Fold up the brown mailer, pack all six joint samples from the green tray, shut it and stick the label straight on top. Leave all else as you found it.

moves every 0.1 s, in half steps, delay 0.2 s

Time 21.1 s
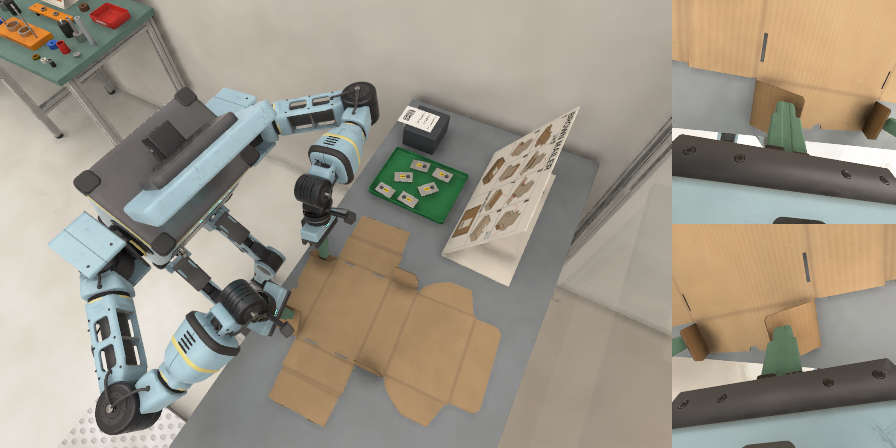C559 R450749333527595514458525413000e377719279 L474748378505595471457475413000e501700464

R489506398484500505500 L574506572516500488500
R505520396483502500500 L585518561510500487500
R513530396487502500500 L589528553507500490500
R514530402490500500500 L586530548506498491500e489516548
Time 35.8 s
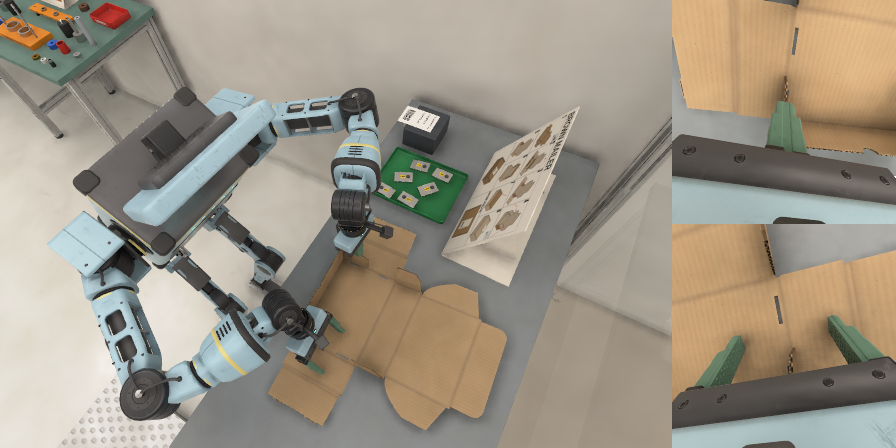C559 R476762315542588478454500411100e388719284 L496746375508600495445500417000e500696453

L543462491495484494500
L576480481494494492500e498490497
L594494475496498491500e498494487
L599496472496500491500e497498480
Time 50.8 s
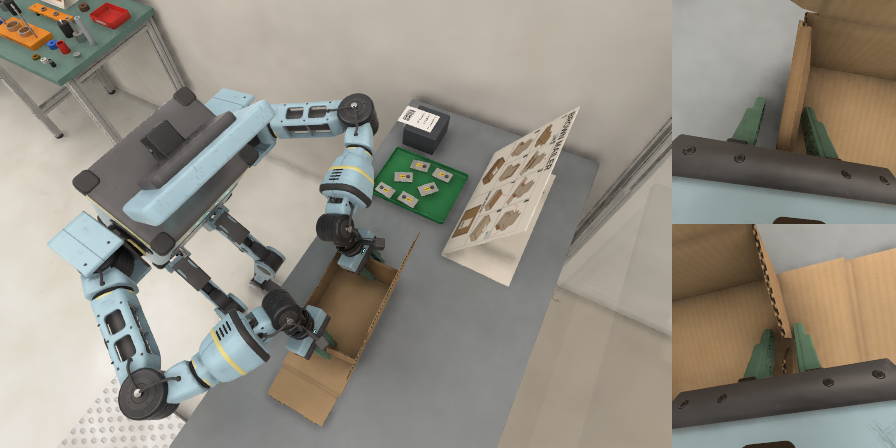C559 R476762315541589479453501411023e388718284 L508760368546588486451512414043e500697449

L504516495488498501500
hold
hold
hold
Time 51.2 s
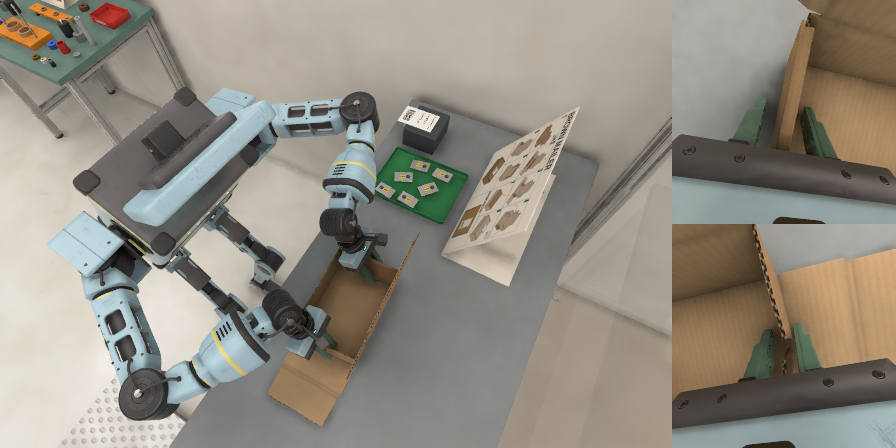C559 R476762315541589479454501411023e388718284 L508760367541588478452501412042e500699453

L506510498
L508504497496498495500
L508498497
L508496497496500495500
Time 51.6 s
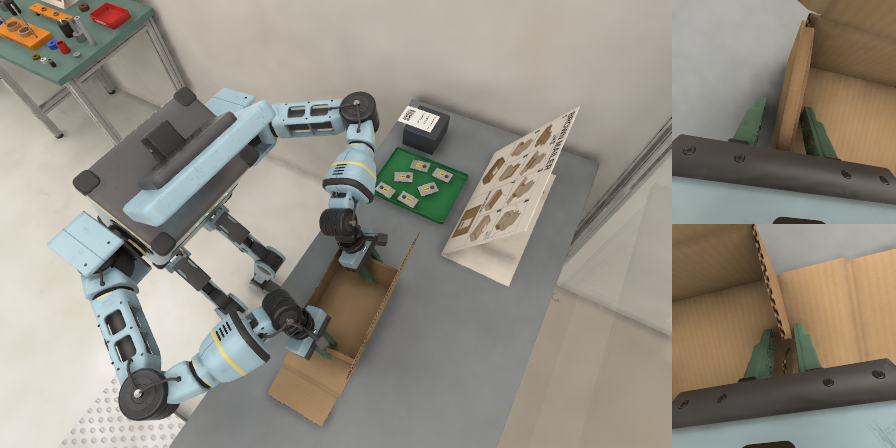C559 R476762315541589479454501411023e388718284 L508760367542588478452501412042e500699453

L506496495
hold
L503500498499498498460
L502502499499498498460
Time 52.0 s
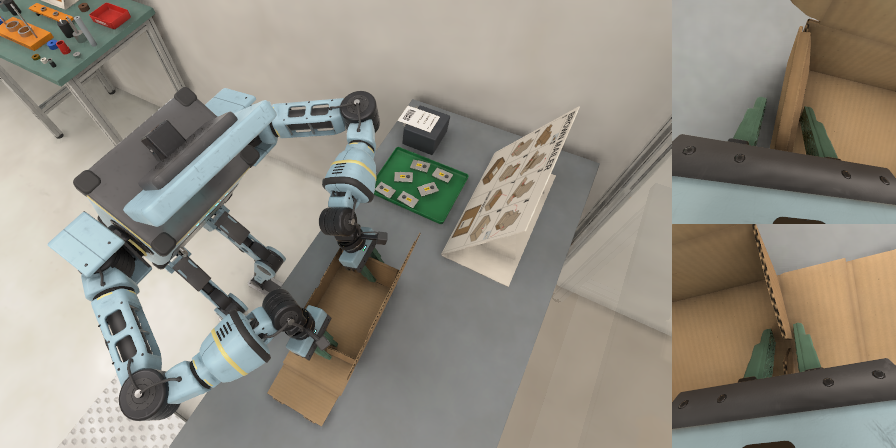C559 R476762315541589479454501411023e388718284 L508759366543587477452500412042e500699453

L502502499500500500467
hold
hold
hold
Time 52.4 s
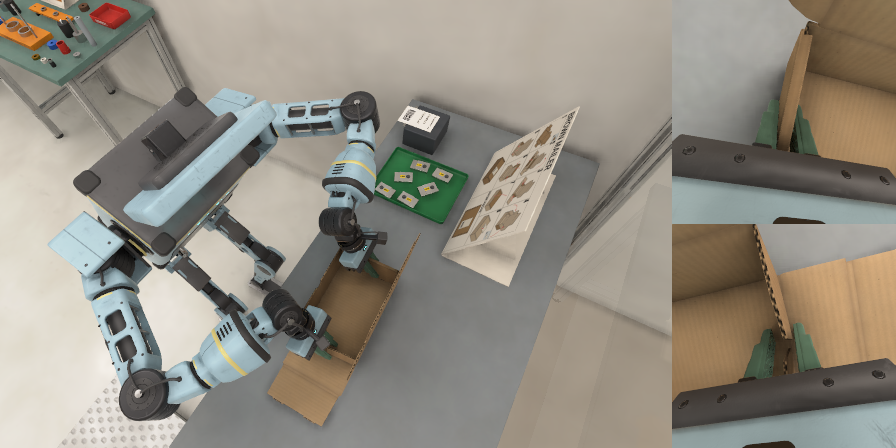C559 R476762315541589479453501411023e388718284 L509759366544587476453500412010e500699453

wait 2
L502510499502500499506
L503520500503500498500
L503530500
L503538500e500508490
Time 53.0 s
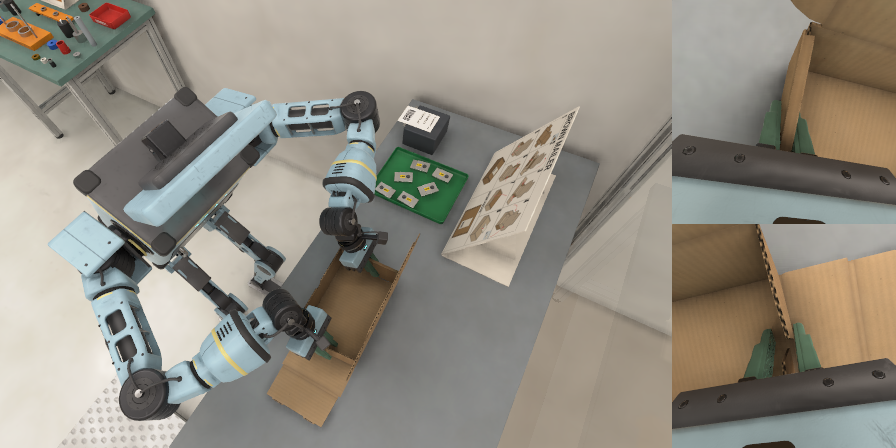C559 R476762315541589479453501411023e388718284 L509759366544587476452500412009e500699453

hold
L504534502503500498500
hold
hold
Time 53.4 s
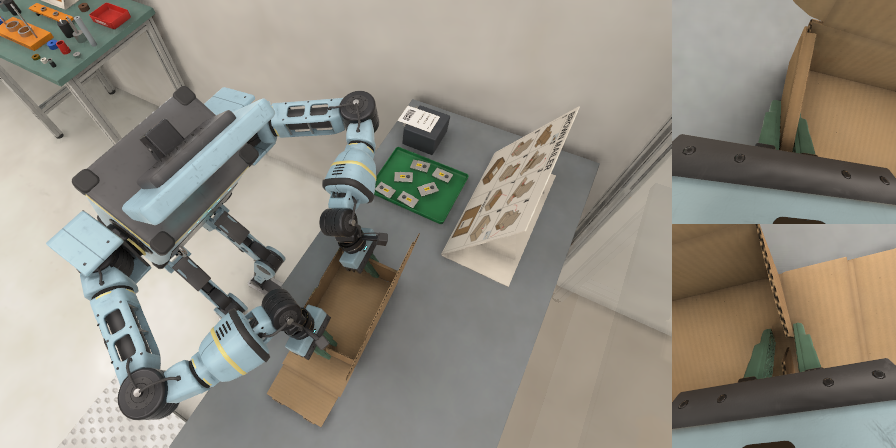C559 R476762315541589479453501411023e388718284 L509760366543587477452500412010e500698453

hold
hold
hold
L506532501502500496533
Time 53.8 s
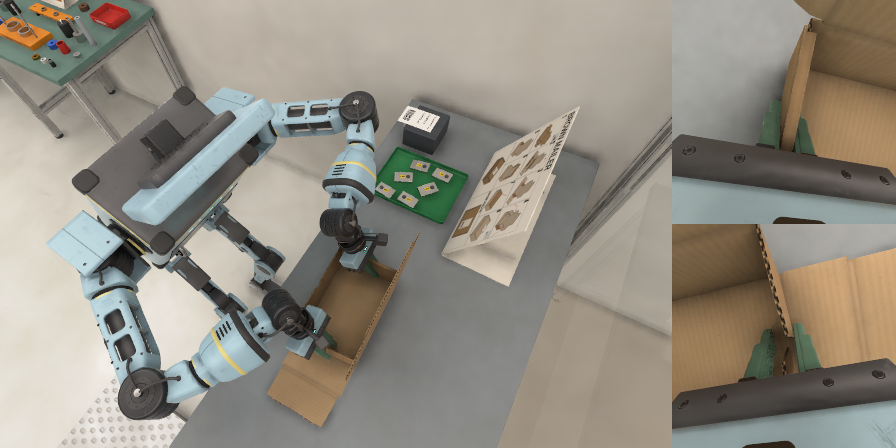C559 R476762315541589479453501412023e388718284 L509760366543587477452501412010e500698453

hold
hold
hold
hold
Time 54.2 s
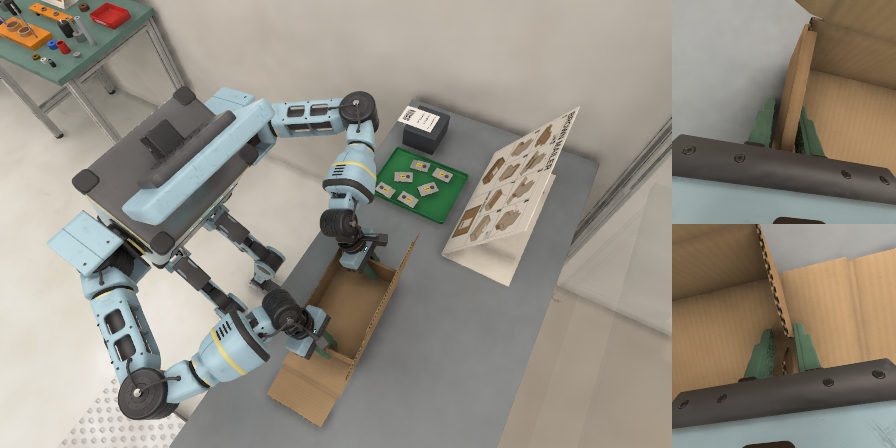C559 R476762315541589479453501411023e388718284 L509760366543587478452501412031e500699452

L508530504507500492500
L510530507513500488500
L512530509518500484500
L512530509519500486500
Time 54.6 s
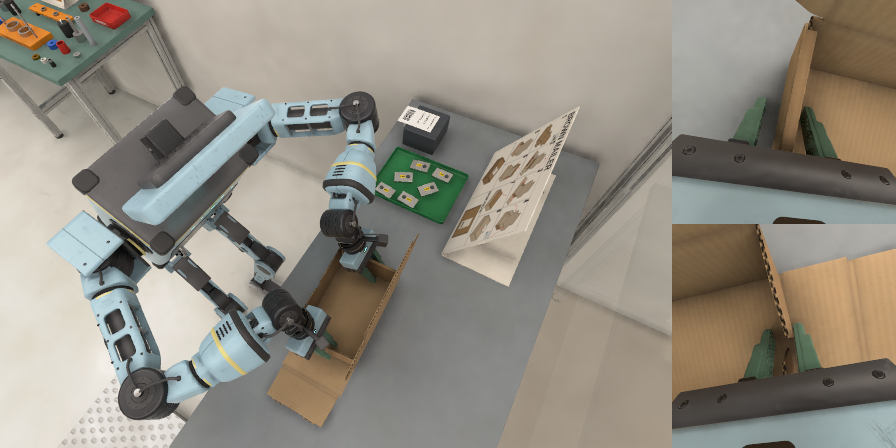C559 R476762315541589479453501412023e388718284 L509760367543588479452503412042e500698452

L509532506512500489500
hold
L507532500502498493500
L507530500
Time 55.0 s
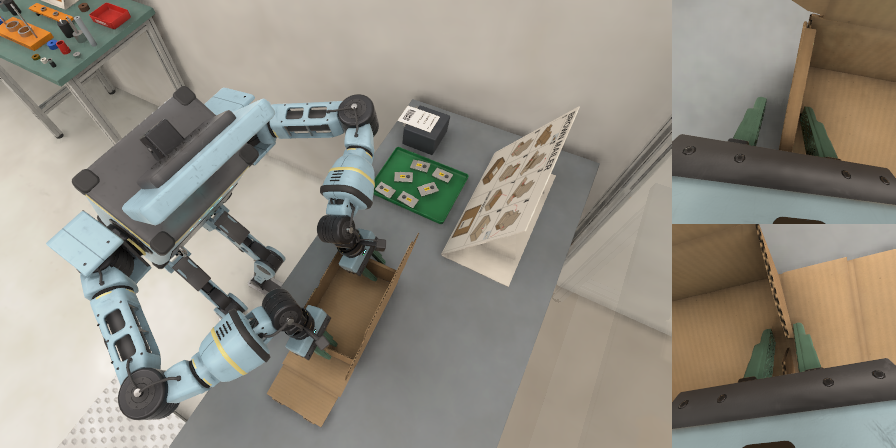C559 R476762315541589479453501411023e388718284 L509760368547587488452515414043e500697448

L505528496495498496500
L501524492487498502500
L500520490482498506500
L502516489481498504500
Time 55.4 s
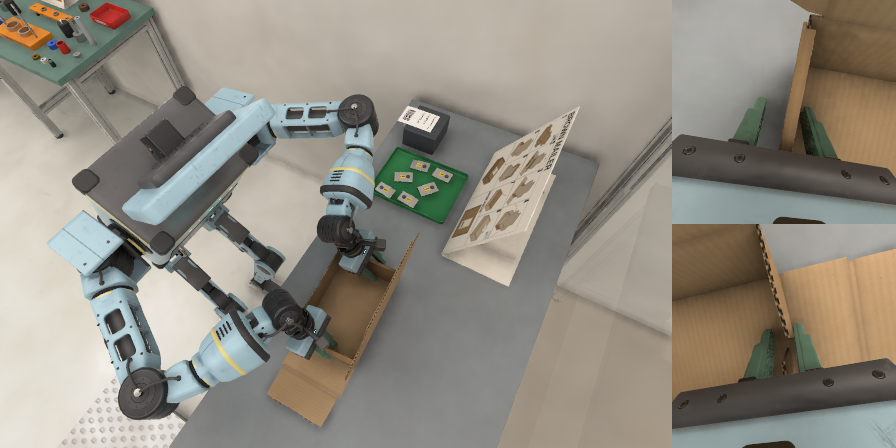C559 R476762315541589479453501411023e388718284 L509760368547587487452513414042e500697448

L504514492487498500500
hold
hold
R499458498501500504500
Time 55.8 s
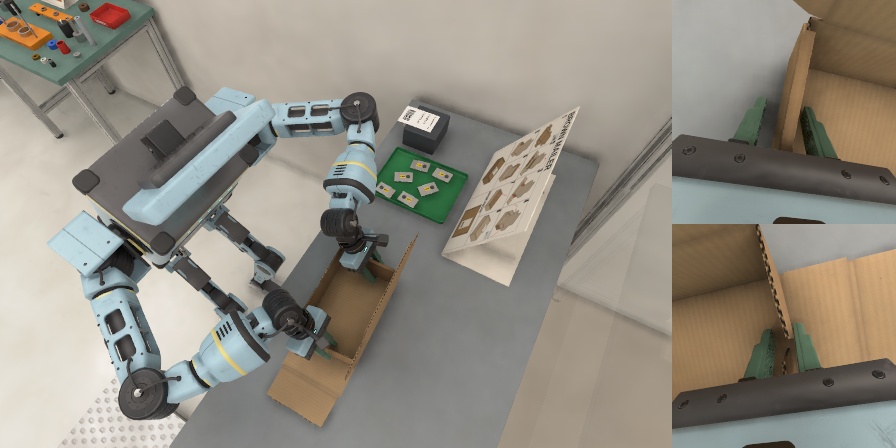C559 R476762315541589479453501411023e388718284 L508760366542588477451500413042e501699453

R495412496504502509476
R492394493506502508500
R488412484504502509500 L504518499
R475454453505500506500
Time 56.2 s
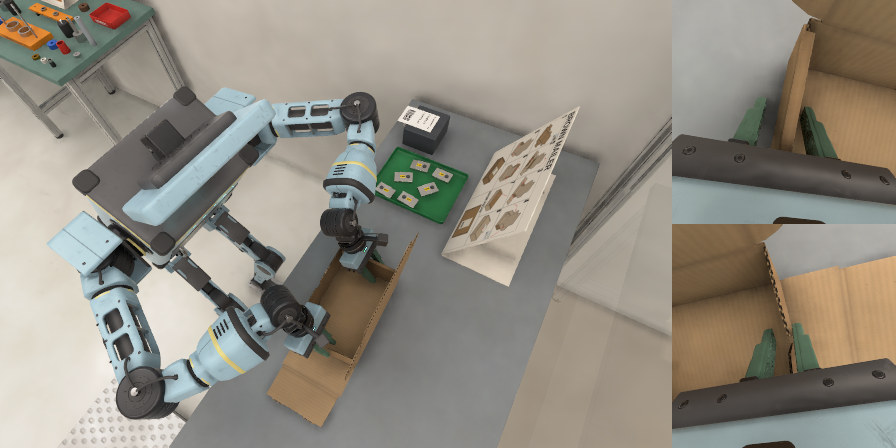C559 R475752315538590480453500412014e389713285 L508760366542587477452500413042e501699453

R464498425506500505500
R455526406e429514465
R457530402504500502500e423514467
R454532402506500501500e428516474 Le502500496
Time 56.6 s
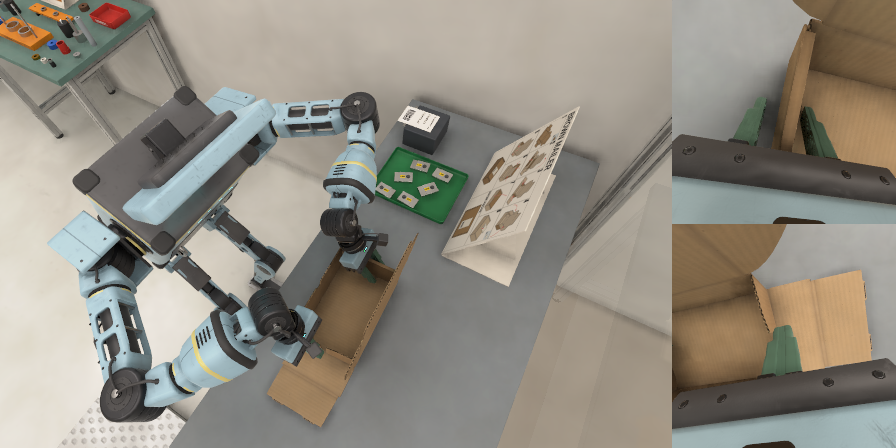C559 R470741306533593484452502412000e384709282 L508760366542587477452500412042e501699453

R456534403506500501500e429516478
R460540413
R468550427503500500500
R482566456504500499500
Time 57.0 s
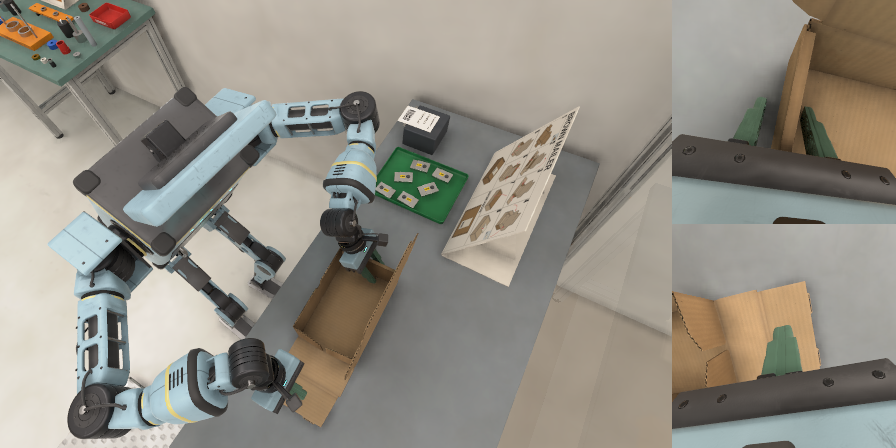C559 R460748285532594487452505412000e368712276 L508760366542587477452500412042e500699453

R496574485504502499500
R508552511
R514516522506500498500
R515480524514500492500
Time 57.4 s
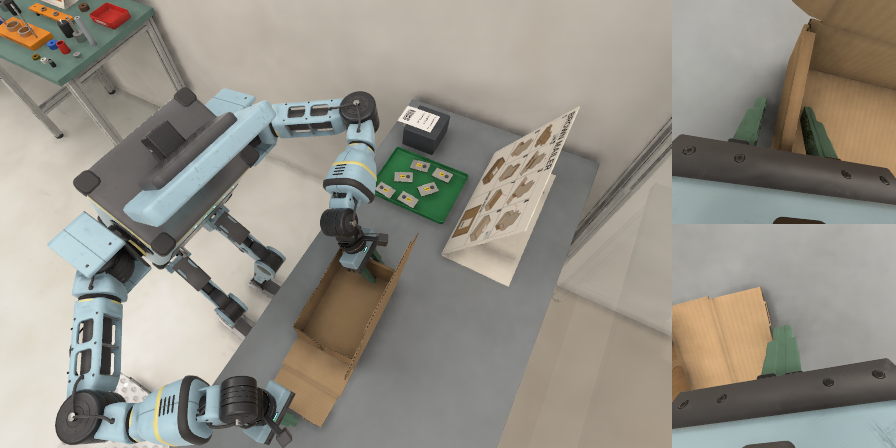C559 R455761275532594490452507412000e360718274 L508760366542588477452500412042e500699453

R515460524520500487500
R519452533525498487500
R524460539523498488533e503494500
R522486536518498491500e503498500
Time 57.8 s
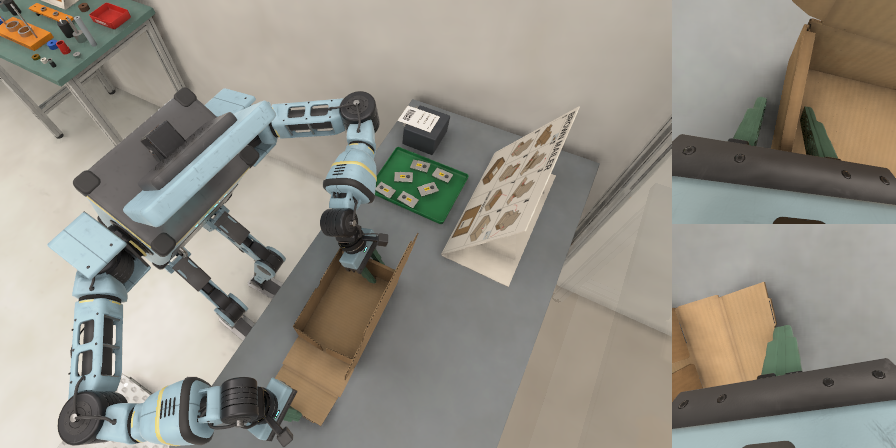C559 R457760278535593496452514414000e360719274 L508760366542588477452500412042e500699453

R517514530511498494500
R516532525
R519532528
R519516533506498501500
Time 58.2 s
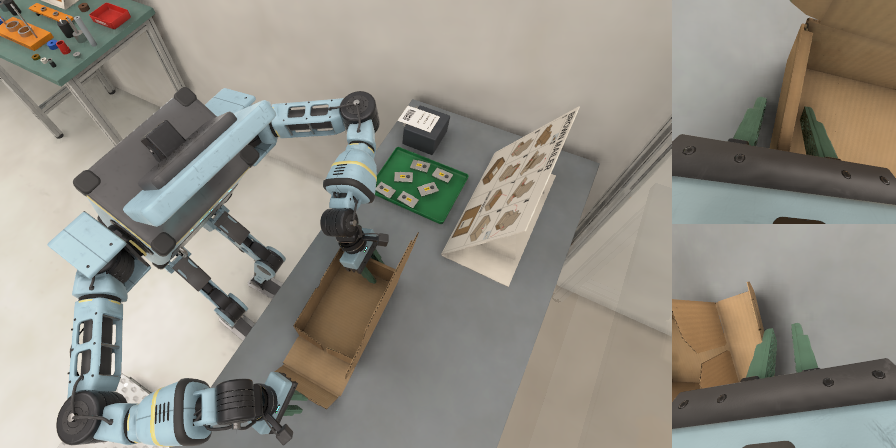C559 R460755285543590509454530416027e360719274 L509760366542588476452500413042e500699453

R519494536510498500513
R523478541510498497500
R523464538512498493500
R525464544517500490500
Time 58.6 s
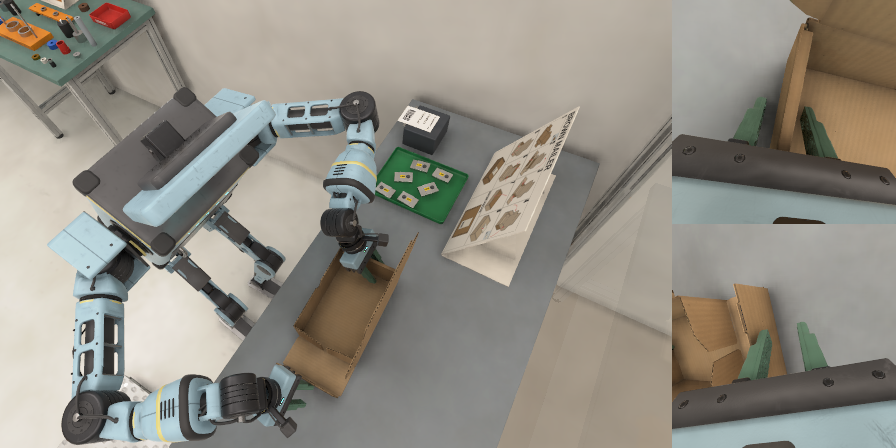C559 R463754290545588513455535418033e363720275 L508760366542588477452500413042e500699453

R529470549522500489500
R531480552522500489500
R531488552517498490500e516506505
R530494550512498493500
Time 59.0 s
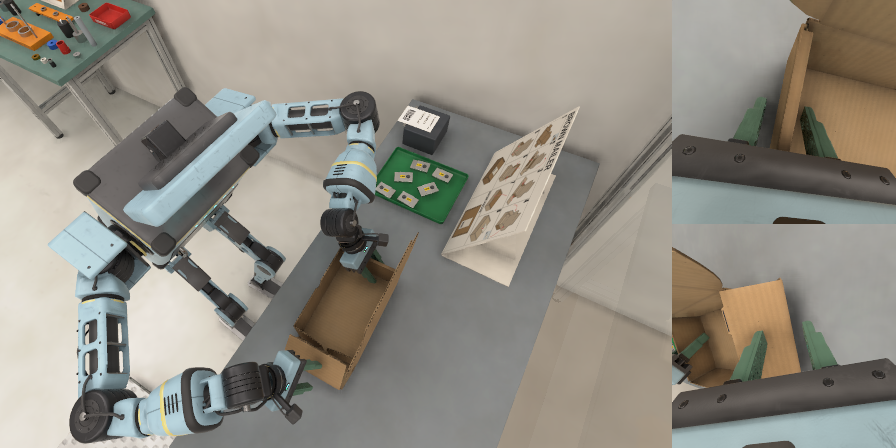C559 R468747299550583523458548423044e366720276 L509760366542588477452500412042e500699453

R530496550508500497500
R529498549504500499500
R525498544
R516500525
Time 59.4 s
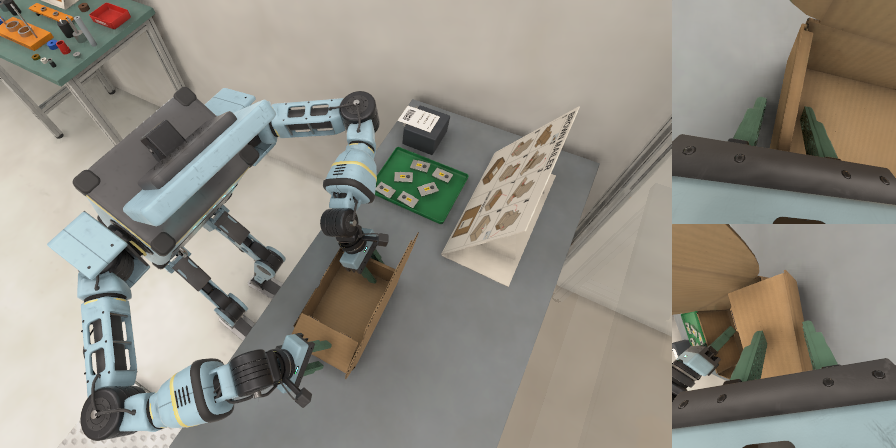C559 R473745309555578531461557428044e371721277 L509760366542588477452500412042e500699453

R507502510
hold
hold
R504508502488500507500
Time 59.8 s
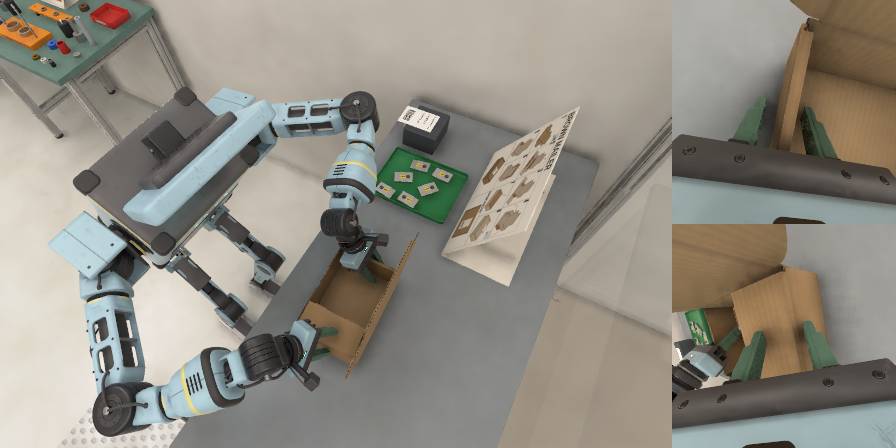C559 R478744316555577532461558428045e375721279 L509760366542588477452500412042e500699453

R505512506475500513500
R506514508469500518500
R506516505470500520500
R506520505469500518500e544468519
